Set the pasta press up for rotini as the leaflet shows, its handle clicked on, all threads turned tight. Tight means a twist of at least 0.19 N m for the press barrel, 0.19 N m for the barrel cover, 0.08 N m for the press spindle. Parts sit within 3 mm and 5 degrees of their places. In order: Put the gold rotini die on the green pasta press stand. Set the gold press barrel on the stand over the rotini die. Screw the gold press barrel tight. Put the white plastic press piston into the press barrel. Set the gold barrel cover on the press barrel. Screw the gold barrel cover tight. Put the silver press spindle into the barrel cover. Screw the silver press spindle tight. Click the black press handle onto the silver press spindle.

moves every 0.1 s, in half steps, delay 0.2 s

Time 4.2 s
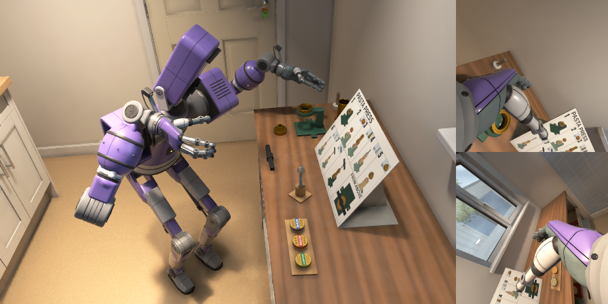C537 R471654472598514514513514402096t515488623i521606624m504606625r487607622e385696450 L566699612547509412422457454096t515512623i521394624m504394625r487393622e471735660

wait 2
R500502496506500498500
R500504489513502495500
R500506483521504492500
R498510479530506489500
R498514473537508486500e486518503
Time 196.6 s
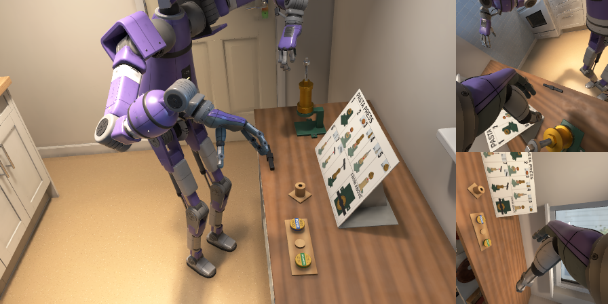C537 R492660450524572435594500535096t515488623i521606624m504606625r487607622e400661490 L540671594517598505540488591042t515482625i524425626m507425626r490460566e528619685

L484538472502464490500
L484538474502464492500
L486540474504464492500
L488538474504464492500
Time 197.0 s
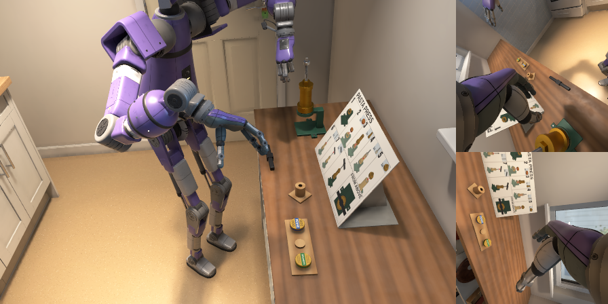C537 R492660450524572435594500535096t515488623i521606624m504606625r487607622e400661490 L536680589521597513513484598042t515482625i524425626m507425626r490460566e530619680

L486538474502464492500
L486538474502464492500
L486538472502464490500
L486538472502462490500
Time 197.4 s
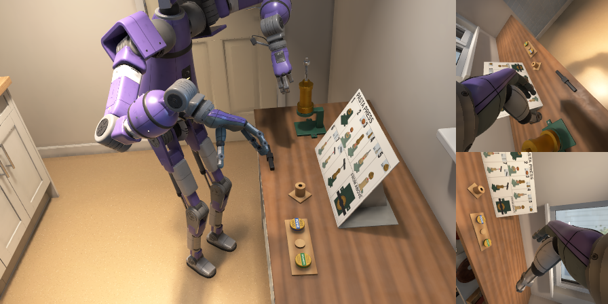C537 R492660450524572435594500535096t515488623i521606624m504606625r487607622e400661490 L534687584522595520489482598042t515482625i524425626m507425626r490460566e536620670

L486538472502462492500e523514424
L488538474502464492500e519516422
L488538474502464492500e515522418
L486540474502464492500
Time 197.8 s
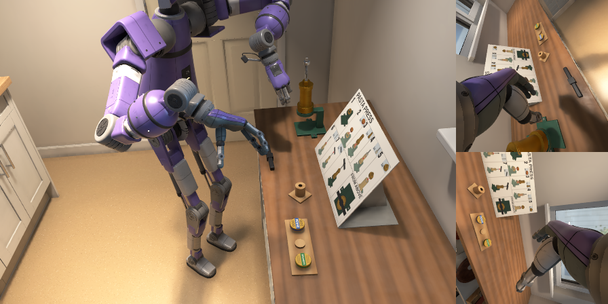C537 R492659450524572435594500535096t515488623i521606624m504606625r487607622e400661490 L531696578522593528461482590042t515482625i524425626m507425626r490460566e541623653

L486538472502464490500
L486538472502464490500
L486540474502464492500
L488538474504466492500
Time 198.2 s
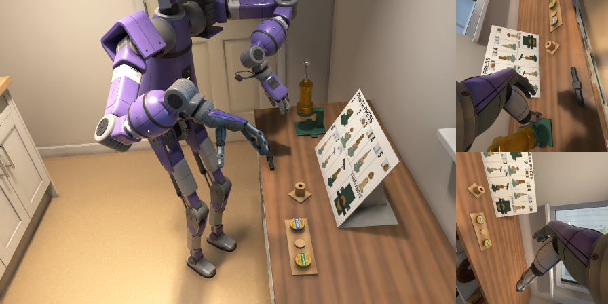C537 R492660450524572435594500535096t515488623i521606624m504606625r487607622e400661490 L527704573519592535436484575042t515482625i524425626m507425626r490460566e542631634

L488538474504466492500
L488538474502464492500e479536432
L486540474502464492500e475536434
L486540474504466492500
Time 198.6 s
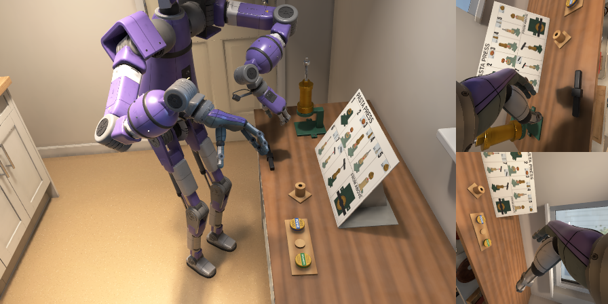C537 R492660450524572435594500535096t515488623i521606624m504606625r487607622e400661490 L525713568514590542418487555042t515482625i524425626m507425626r490460566e539639619

L488540474504466492500
L488538474502464490500e465526441
L488538474502464490500e463518439
L488538474502466492500e459528449
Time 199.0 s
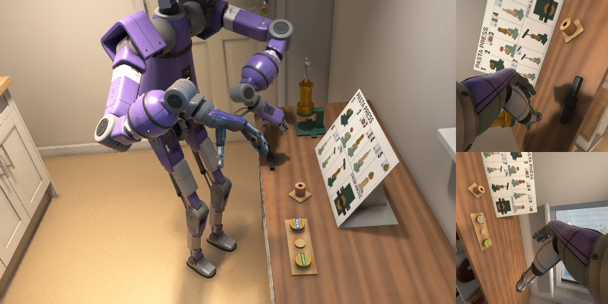C537 R492660450524572435594500535096t515488623i521606624m504606625r487607622e400661490 L521722561507588548404493527042t515482625i524425626m507425626r490460566e532647606

L488540474502466492500e457540457
L490538474502466492500e455540459
L488540480502468492500e455538463
L492538492500480494500
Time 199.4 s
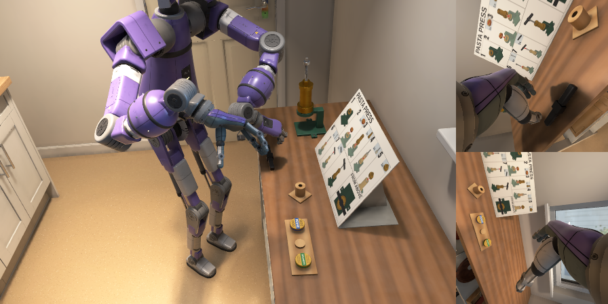C537 R492660450524572435594500535096t515488623i521606624m504606625r487607622e400661491 L518730557500587550400497504042t515482625i524425626m507425626r490460566e522655595

L498536502500492498500
L500524506
L500510502
L500504500
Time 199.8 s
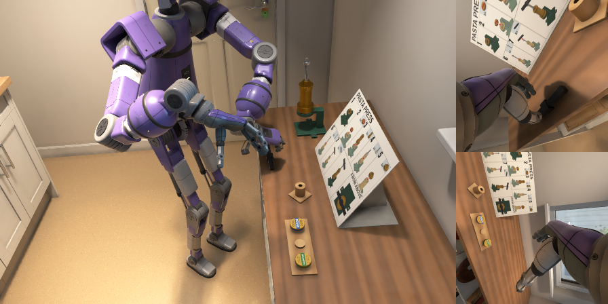C537 R492660450524572435594500535096t515488623i521606624m504606625r487607622e400661490 L517737556497586550400500494042t515482625i524425626m507425626r490460566e517660592

hold
hold
hold
L500512504
L500526506500502500500
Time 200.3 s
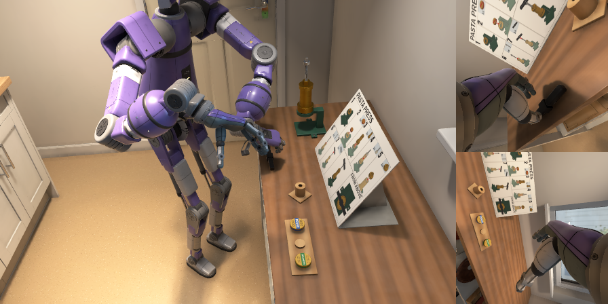C537 R492660450524572435594500535096t515488623i521606624m504606625r487607622e400661490 L517738556497586550400500494042t515482625i524425626m507425626r490460566e517660592

L498532508
L498532508
L500532508e490526510
L500524506e490524512
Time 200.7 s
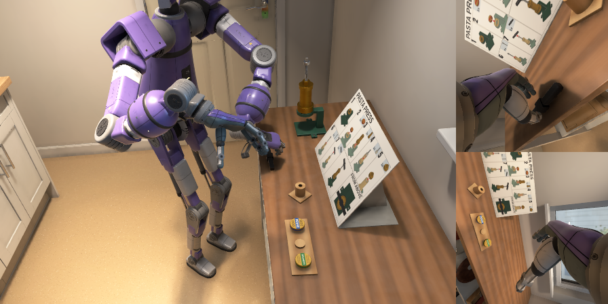C537 R492660450524572435594500535096t515488623i521606624m504606625r487607622e400661490 L517743557497586550400500495042t515482625i524425626m507425626r490460566e515664593

L500514506
hold
hold
hold
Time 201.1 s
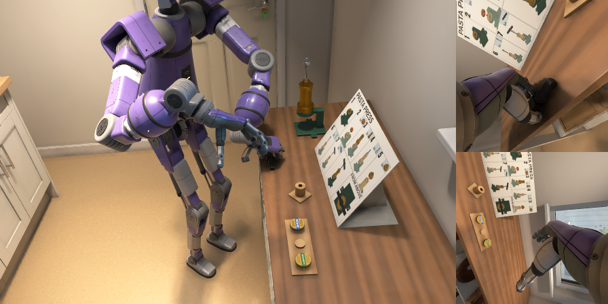C537 R492660450524572435594500535096t515488623i521606624m504606625r487607622e400661491 L517748559497586550400500495042t515482625i523425626m507425626r490460566e514667595

Lt500496500i500504500m500504500
Lt500494500i500506500m500506500
Li500506500m500506500
Lt500495500i500506500m500506500
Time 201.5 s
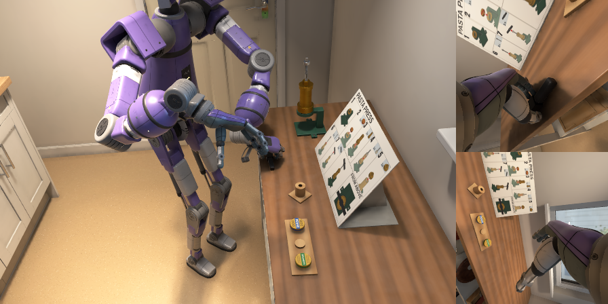C537 R492660450524572435594500535096t515488623i521606624m504606625r487607622e400661491 L517748559497586550400500495035t515478625i523428626m507428626r490460566e514667595

Lt500496500i500506500m500506500
Lt500496500i500506500m500506500
Lt500495500i500506500m500506500
Lt500494498i500504498m500504498
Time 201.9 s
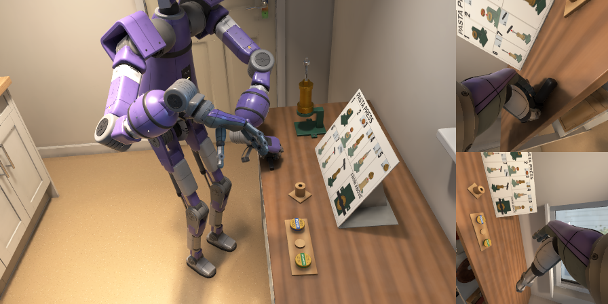C537 R492660450524572435594500535096t515488623i521606624m504606625r487607622e400661491 L517748559497586550400500495024t515474625i524435626m507435626r490460566e514667595

Lt501480494i499509497m499509496r500500498
Lt503467487i498514494m499514492r500500497
Lt504465485i497517494m499516492
Lt504465485m499517492r500500497
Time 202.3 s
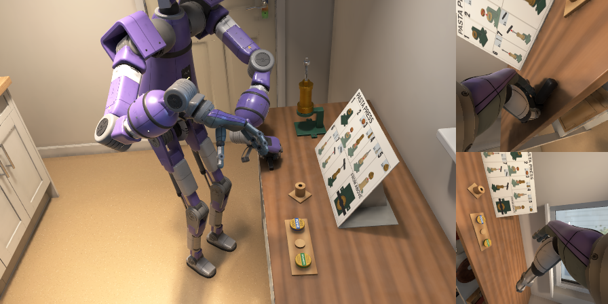C537 R492660450524572435594500535096t515488623i521606624m504606625r487607622e400661491 L517748559497586550400500495020t515472624i524437625m507437625r490460563e514667595

Li497518494r500500497
hold
Lr500499497
L500496500
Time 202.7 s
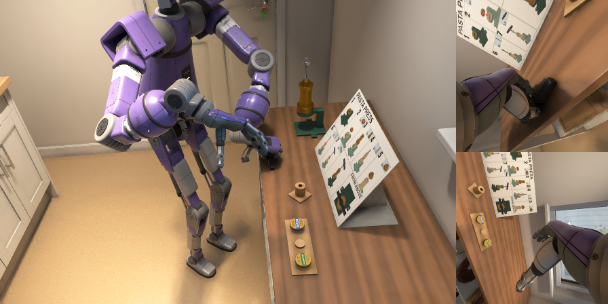C537 R492660450524572435594500535096t515488623i521606624m504606625r487607622e400661491 L517748559497586550400500495020t516471624i523436626m506437625r490460560e514667595

L500478500
L500458498t503466486r500499498
L502440488
L502432480498504500500
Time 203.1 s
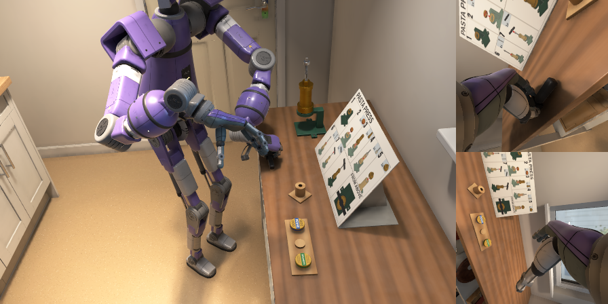C537 R492660450524572435594500535096t515488623i521606624m504606625r487607622e400661491 L517743559497586550400500495020t515471624i523436626m506437625r490458558e516665595

L504436486500516500500r500499499
L508446500500528500500e532458509
L510454512500536500500
L510458516500538500500
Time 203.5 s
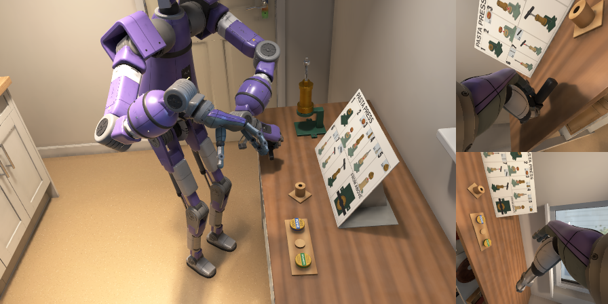C537 R492660449524572435594500535096t515488623i521606624m504606625r487607622e400661491 L519728556505587549401500510020t515471624i523437626m506437625r490457556e522657596

L510460518502538500500
L508460516502538500500
L508462516500538500500
L510462518500538500500e531452531
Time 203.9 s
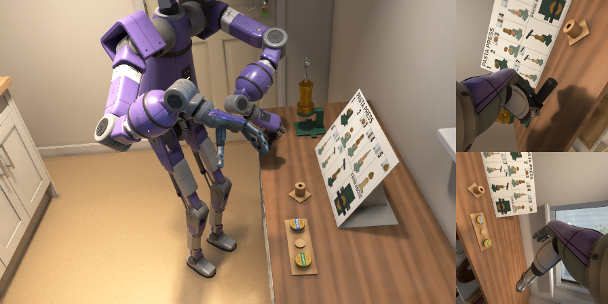C537 R492660450525572435594500535096t515488623i521606624m504606625r487607622e400661491 L521720560518587546407500536020t515471624i523437626m506437625r490457556e529648602

L510460518500538500500
L510460518500536502500
L510460518502538502500
L510462518502538500500
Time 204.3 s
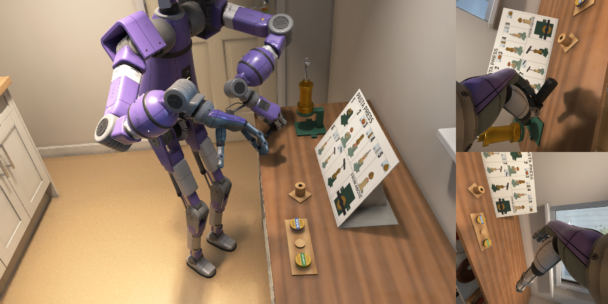C537 R492660450525572435594500535096t515488623i521606624m504606625r487607622e400661490 L524710564532587538423500564020t515471624i523437626m506437625r490457556e536638611

L510460518500536500500e519450550
L510460518500536500500e517448556
L512460518500538500500e515450564
L512460518500538500500e511454572
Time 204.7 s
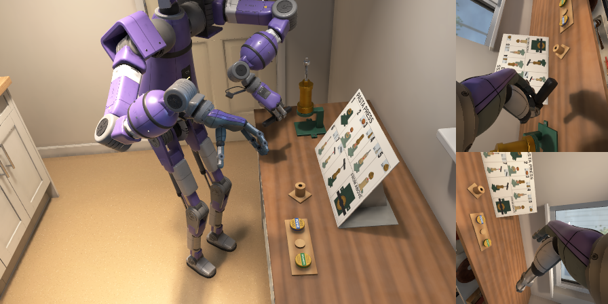C537 R492660449525572435594500535096t515488623i521606624m504606625r487607622e400661491 L527701567542587527445500583020t515471624i523437626m506437625r490457556e540627622

L510460518500538500500e507456576
L510458520500538500500e501456584
L512462520500536502500e496462588
L512460518500538502500e490476598
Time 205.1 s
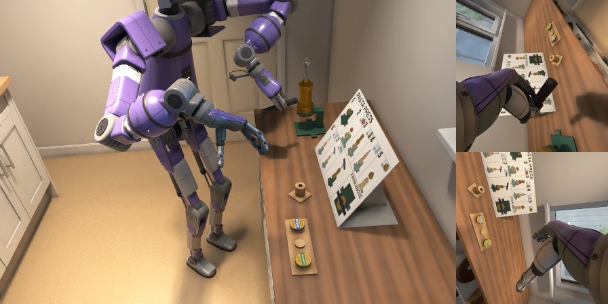C537 R492660450524572435594500535096t515488623i521606624m504606625r487607622e400661491 L529694570547587516468500595020t515471624i523437626m506437625r490457556e542618638

L512462520500538500500e486492602
L514460520500538500500e480500606
L514460520500538500500e472502595
L512458518500538500500e467500585
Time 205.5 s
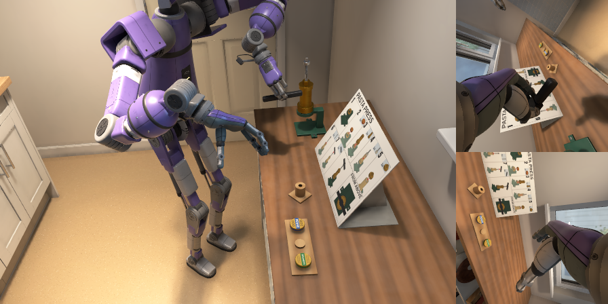C537 R492660450525572435594500535096t515488623i521606624m504606625r487607622e400661490 L532684574549587500500500600020t515471624i523437626m506437625r490457556e539615660

L512462518500538500500e467502575
L514462520500538500500e467504567
L514464520500538500500e469506557
L516462520500538500500e471508547
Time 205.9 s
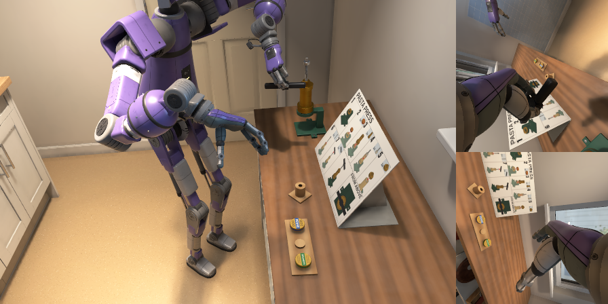C537 R492660450524572435594500535096t515488623i521606624m504606625r487607622e400661490 L535676578548587487525500597020t515471624i523437626m506437625r490457556e531615678

L518466524500538500500e475514536
L520474526502538500500
L522474528502540500500
L523472530500540500500
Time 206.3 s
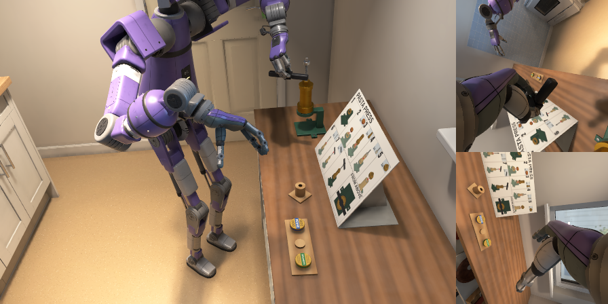C537 R492660450524572435594500535096t515488623i521606624m504606625r487607622e400661491 L539668583541587473555500584020t515471624i523437626m506437625r490457556e526618687

L523480532500538500500
L525484532500538500500
L527484532500540500500
L529484534502540500500
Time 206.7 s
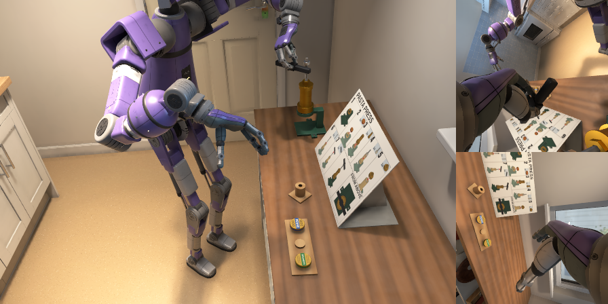C537 R492660450525572435594500535096t515488623i521606624m504606625r487607622e400661491 L544664589531587462577501564020t515471624i523437626m506437625r490457556e524619690

L529484534500540500500
L527486534500538500500
L529484534502538500500
L531484533502538500500t502466486i498518493m499516493
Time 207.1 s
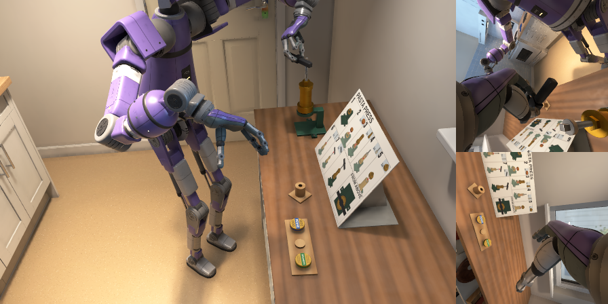C537 R492660450524572435594500535096t515488623i521606624m504606625r487607622e400661491 L550660597518587454592501539020t515471624i523437626m506437625r490457556e526619687

L529486532502538500500e519484470
L529486532502538498500e519484468
L529490532500536498500e519486466
L524500528500532500500
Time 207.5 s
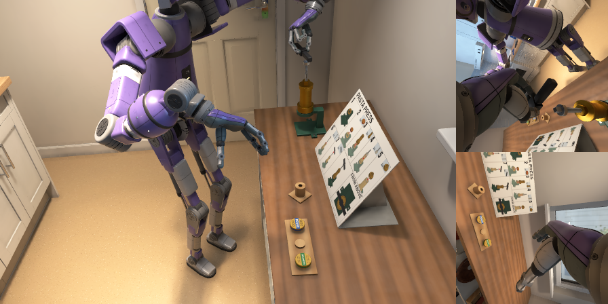C537 R492660450524572435594500535096t515488623i521606624m504606625r487607622e400661490 L555657603506587451599501515020t514471624i523437626m506436626r490457556e530616681

L514520516502520500500
L506534504
L502522502502502498500
L500508502
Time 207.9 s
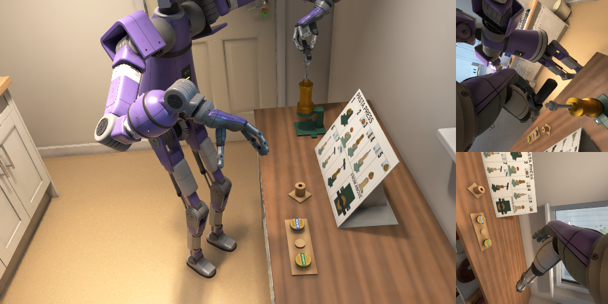C537 R492660449524572435594500535096t515488623i521606624m504606625r487607622e400661491 L558660607498587450600501499020t514471624i523437625m506436626r490457556e532616677

hold
L500502500
hold
hold
hold
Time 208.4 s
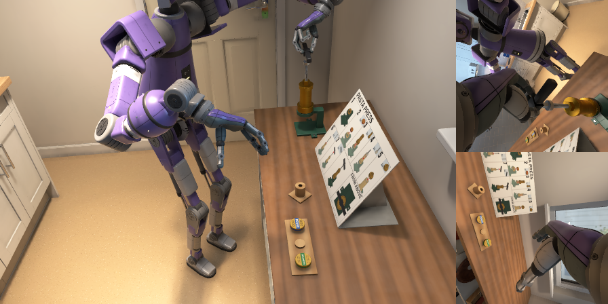C537 R492660450524572435594500535096t515488623i521606624m504606625r487607622e400661491 L558661607498587451600501498020t514471624i523437625m506436626r490457556e532617677

L500504500500498500500
L500508500500496500500
L500508500500496500500t505467486m499517492
L500508500
L502510500500498500500
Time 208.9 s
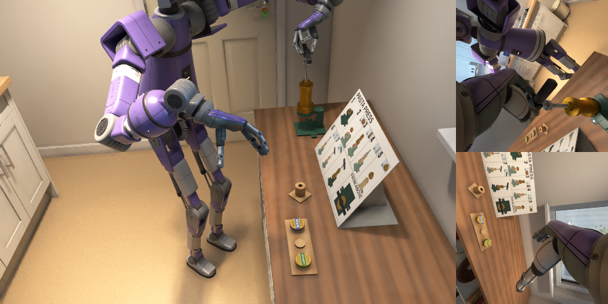C537 R492660450524572435594500535096t515488623i521606624m504606625r487607622e400661491 L558663607500587451600501501020t514471624i523437626m506436626r490457556e532617677

L502514500
L500516500
L498518500
L500512500
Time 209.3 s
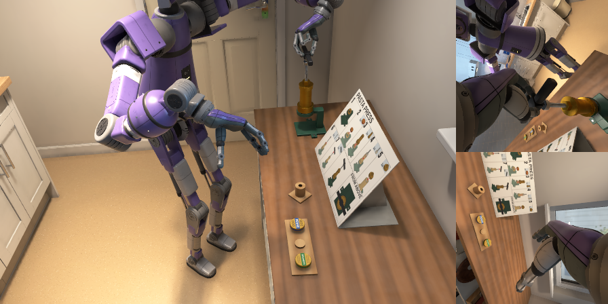C537 R492660450524572435594500535096t515488623i521606624m504606625r487607622e400661491 L559665607500587451600501501020t515471624i523437626m506437625r490457556e532618677

hold
hold
hold
L500506500
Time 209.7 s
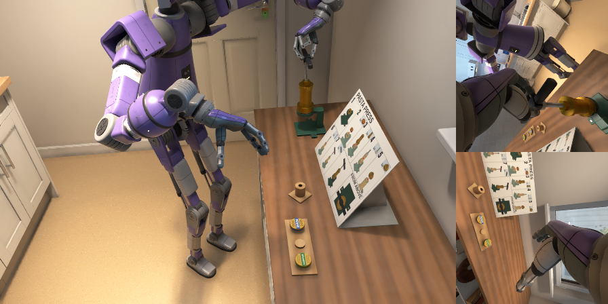C537 R492660450524572435594500535096t515488623i521606624m504606625r487607622e400661491 L559667607500587451600501501020t515471624i523437626m506437625r490457556e532619677

L500514500500502502500
L500520500
L502526500502502502500
L502530500
L502534500
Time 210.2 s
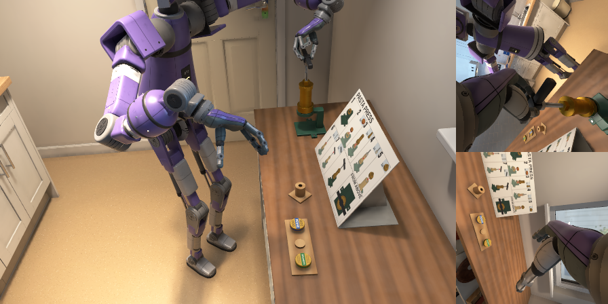C537 R492660450525572435594500535096t515488623i521606624m504606625r487607622e400661491 L558668607499587450600501501020t514472624i522437625m505437625r490457556e532619677

hold
L502526500
hold
hold
